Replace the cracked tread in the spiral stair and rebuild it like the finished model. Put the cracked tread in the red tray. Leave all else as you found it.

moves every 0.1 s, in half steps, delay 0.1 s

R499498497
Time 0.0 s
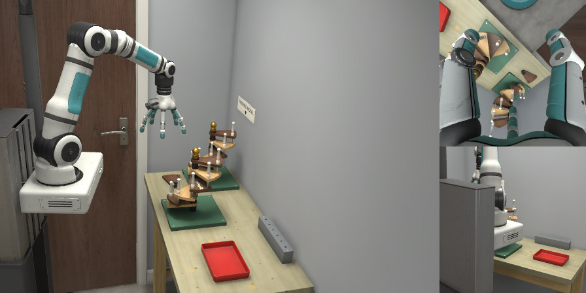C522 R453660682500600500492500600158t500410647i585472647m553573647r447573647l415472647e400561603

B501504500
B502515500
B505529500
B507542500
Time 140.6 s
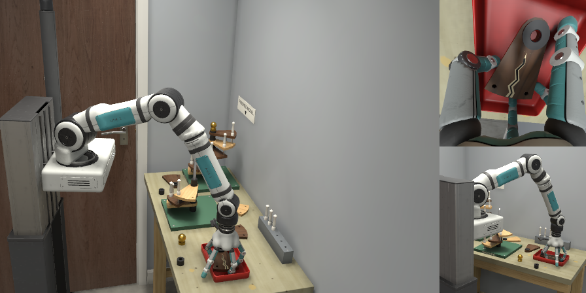C522 R522754584501600502590500456079t500453646i600467640m530540646r473538646l400468640e464608595

Rt500499500r499501500
Rt500496500m502503500r498504500
Rt500497500r498503500
R498494499t500497500i503499498m501502500l497499498
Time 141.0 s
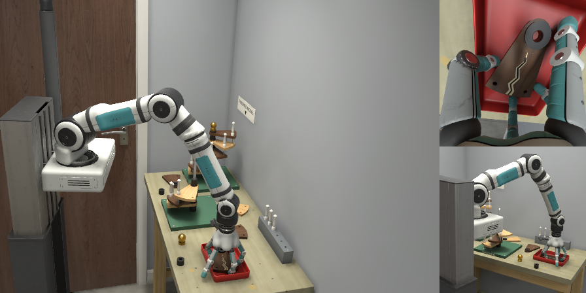C522 R522754584501600502590500456084t500451646i600467640m531541646r472540646l400468640e464608595

R498476499i505498497r499501500l495498496
R497456501t500498500i506498495m501501500r498502500l494498495
R490444509500492500500t500495500i507498494m503504500r496505500
R481438518500482500500t500491500i507498494m504507500r494507500
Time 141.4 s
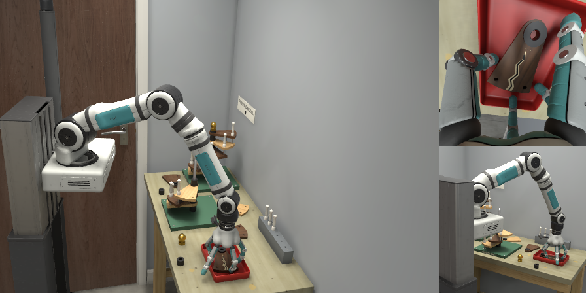C522 R522748584501600502590500457089t500448646i605466636m532543646r470542646l397467638e461602595

R470424531500472500500i506498495m503505500l490497491
R462410538499464502500
R457402545499458502500i502499498l491497492
R456404547500456500500l494498495
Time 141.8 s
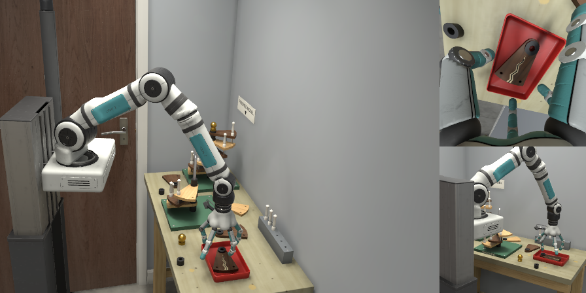C522 R516731591501600501598500478103t500440646i612464630m535548646r465548646l392465634e451586601

R455410548500458500500l498499498
R454416552499458502500i503499498l497499497
R452426558499458502500
R450436561499460502500i502500498
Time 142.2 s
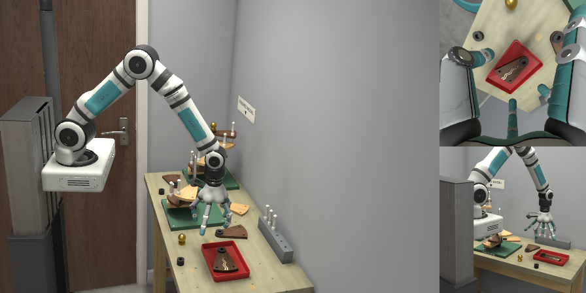C522 R506712602501600501599499510104t500440646i611464630m535548646r465548646l388464630e437572608

R448446567500472500500i501500499
R447454573502484501500
R445464579502490501500
R441474582501494503500
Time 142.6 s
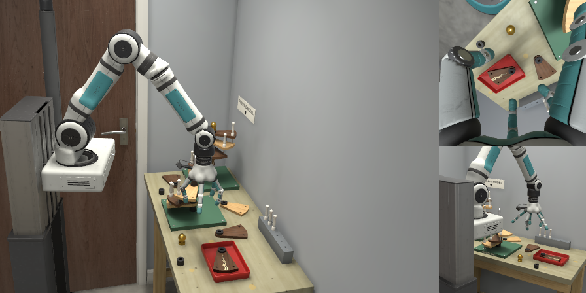C522 R495701618501600501596499528104t500440646i613464629m535548646r465548646l387463629e424564614

R439484587501496503500
R439492592502496501500
R439498593500494500500
R437502593500494500500
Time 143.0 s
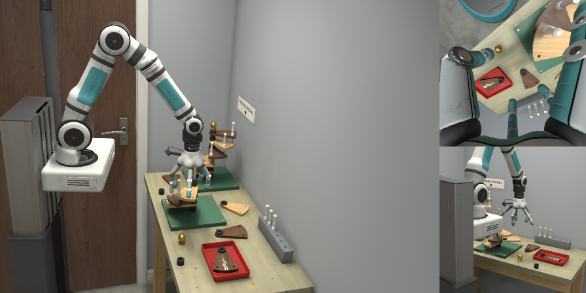C522 R482699637500600500595500532104t500440646i613464629m535548646r465548646l387463629e415560620

R438504595502494501500
R442508595
R445514594502496501500
R447520595502494501500
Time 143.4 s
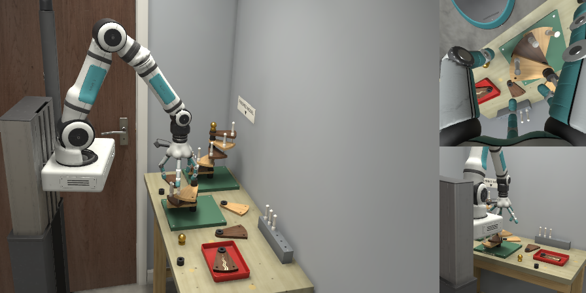C522 R470700658500600500593500536104t500440646i613464629m535548646r465548646l387463629e412560627

R450526596
R455532596
R457538595
R459540596502498501500
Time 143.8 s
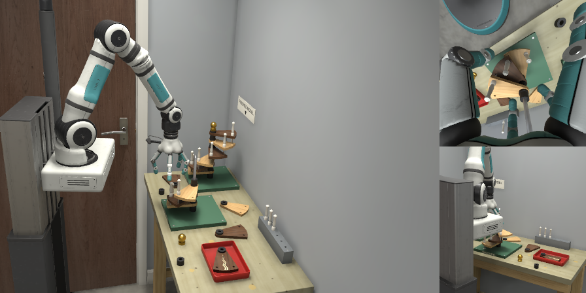C522 R460706679500600500592500538104t500440646i613464629m535548646r465548646l387463629e413564639

R462546595
R466552594
R471554594
R474554596
